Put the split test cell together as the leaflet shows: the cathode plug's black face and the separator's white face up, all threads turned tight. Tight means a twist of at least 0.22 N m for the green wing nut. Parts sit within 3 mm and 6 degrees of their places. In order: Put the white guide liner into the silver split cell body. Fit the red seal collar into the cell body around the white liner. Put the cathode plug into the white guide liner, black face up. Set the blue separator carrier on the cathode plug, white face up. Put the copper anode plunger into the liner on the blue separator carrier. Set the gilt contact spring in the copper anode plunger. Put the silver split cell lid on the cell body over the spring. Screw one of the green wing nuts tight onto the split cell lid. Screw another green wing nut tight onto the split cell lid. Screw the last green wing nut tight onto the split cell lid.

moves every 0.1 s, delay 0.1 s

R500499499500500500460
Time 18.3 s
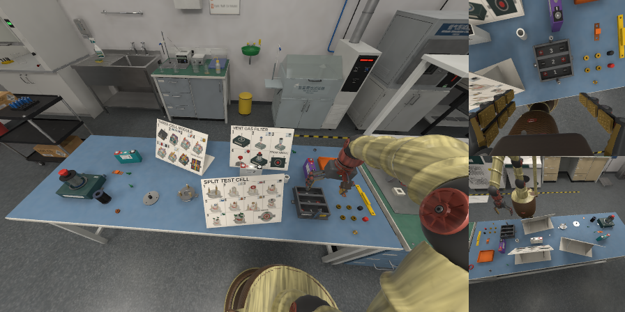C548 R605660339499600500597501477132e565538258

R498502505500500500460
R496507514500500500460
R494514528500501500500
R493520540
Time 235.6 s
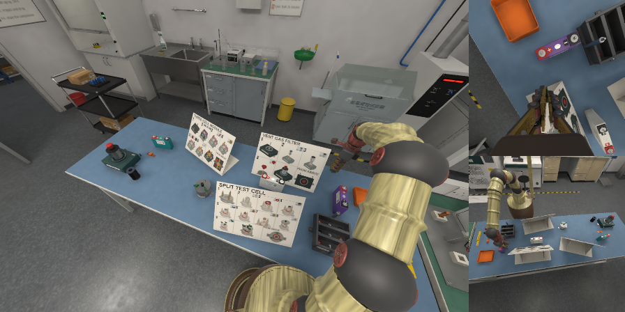C548 R641677382501600501432501427003e592565298

R440493495499491501500
R440496497499491501500
R440498499500492501500
R440499500500492501500
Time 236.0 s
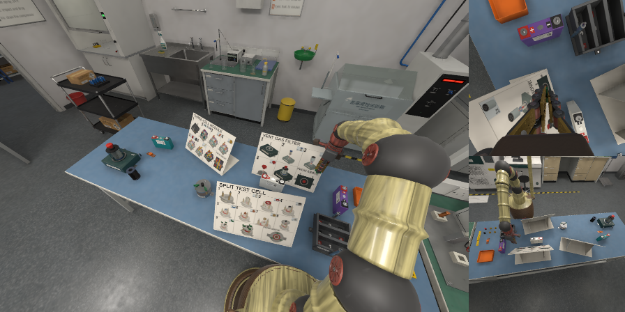C548 R618675379501600500441501420003e580557294

R440499500500492501500
R440500501500491501500
R441499502500491501500
R441501501500492501500
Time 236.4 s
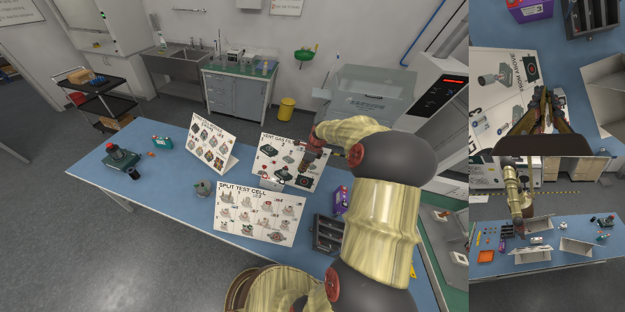C548 R594675380501600500450500413003e570553291

R442500501500492501500
R442501501500492501500
R442501502500492501500
R442502502500492501500
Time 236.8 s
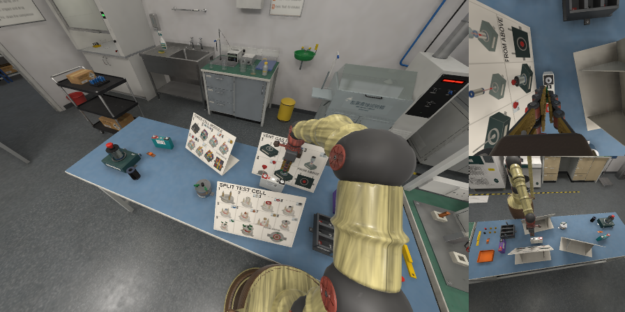C548 R571676381501600500461500408003e560552291

R442501501500491501500
R442501501500491501500
R442501501500492501500
R442502502500492501500
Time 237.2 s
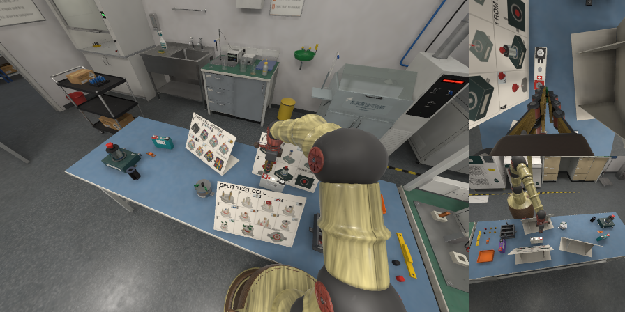C548 R547677382501600500472500404003e551553292

R442502503501492501500
R442502503501492501500
R442502502500492501500
R443503502500491501500
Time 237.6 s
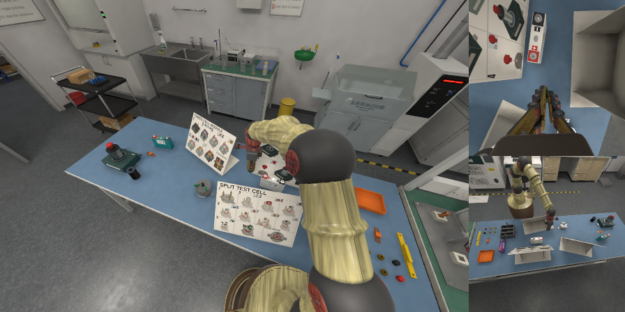C548 R524679383501600500483500402003e541555294

R443503502500491501500
R443503502501492501500
R442503502501492501500
R442505502500492501500
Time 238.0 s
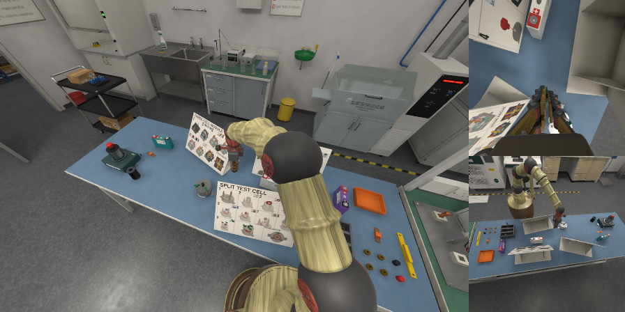C548 R500681384501600500495500400003e531559298

R443507503500492501500
R444511503500492501500
R446514502501492501500
R452521501501492501500
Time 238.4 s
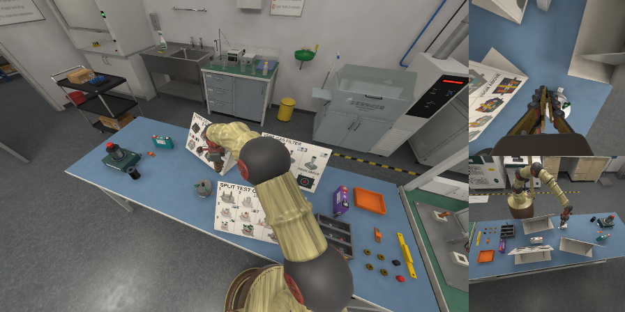C548 R477684386501600500506500400003e519566302

R461524501501493501500
R476524500500495501500
R489519500
R498510499
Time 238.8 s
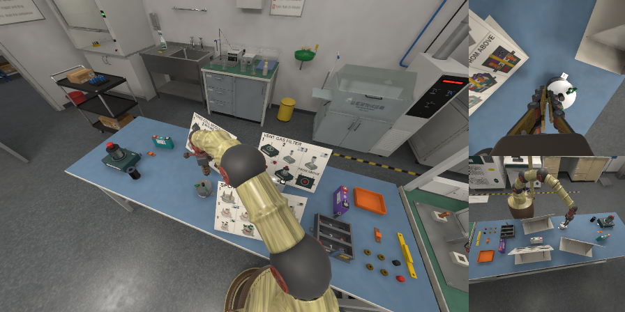C548 R461694386501600500515500401003e510576306

hold
hold
R501498499
R501499499
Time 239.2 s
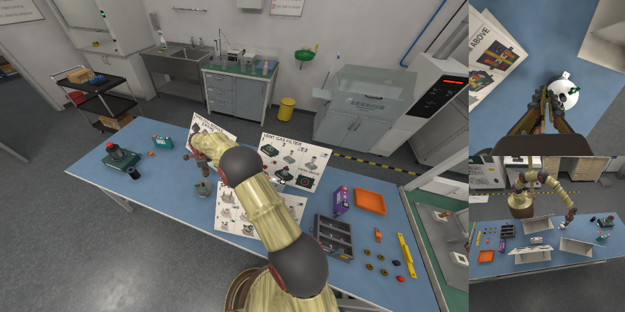C548 R460697386500600500516500401003e509577307

R502499499
R503498498
R503498498
hold
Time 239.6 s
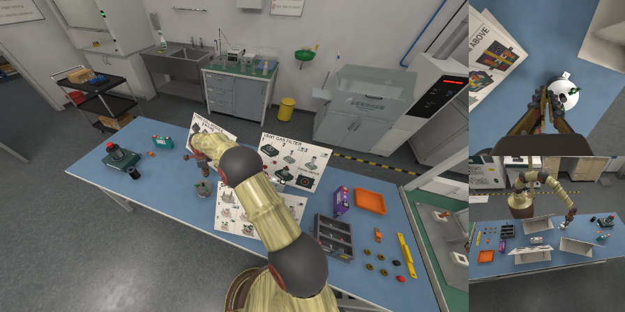C548 R460697386500600500516500401003e509577307

hold
hold
R499499496
R498501493
R497503491
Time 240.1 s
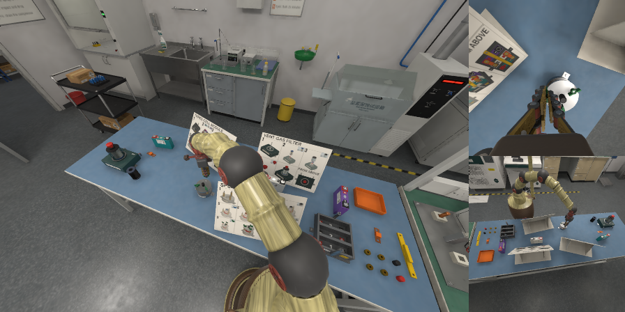C548 R460697386500600500516500401003e509577307

R497504493
R498504495
R500504497
R501502498
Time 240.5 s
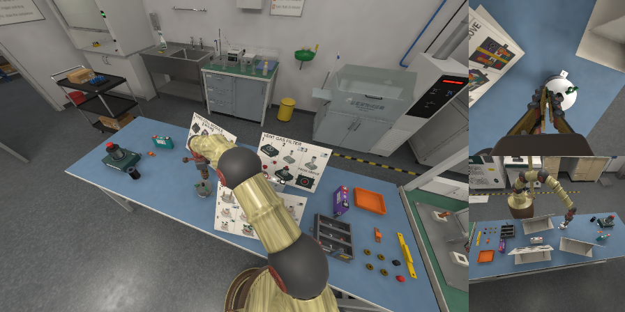C548 R459699384500600500516500401003e508578306

hold
hold
hold
hold
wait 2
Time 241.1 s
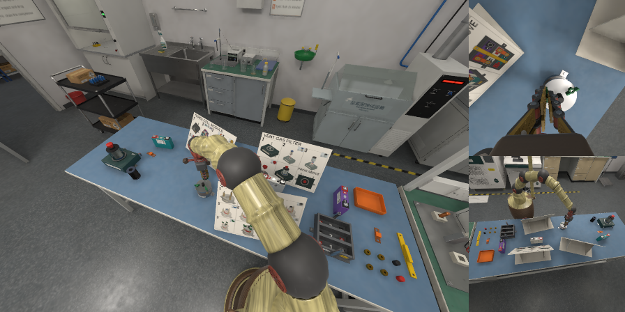C548 R459700384500600500516500401003e508578306

R501497498
hold
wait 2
R501500499
R501502499
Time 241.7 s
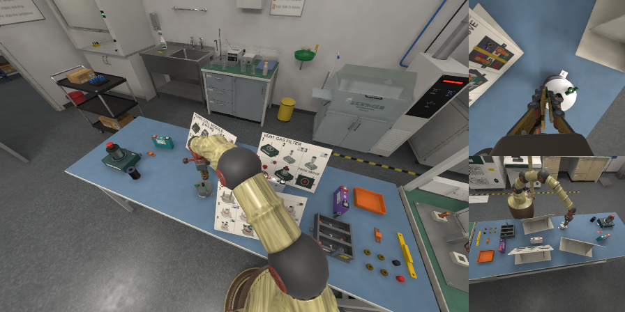C548 R459700384500600500516500401003e508578306

R501503499
R501503499
R501502499
R501503499
